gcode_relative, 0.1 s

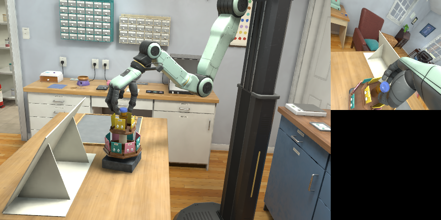R 590 256 248, 0 -1 -100, 92 39 -1, 38, tips 19 27 149, 31 84 150, 8 84 150, -13 48 80. Base. Camera 639 1329 601, -19 -93 -31, -98 18 6

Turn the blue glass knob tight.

G91 G1 X-0.2 Y-0.4 Z0.3 A0.1 B-0.2 C8.5 S37.4
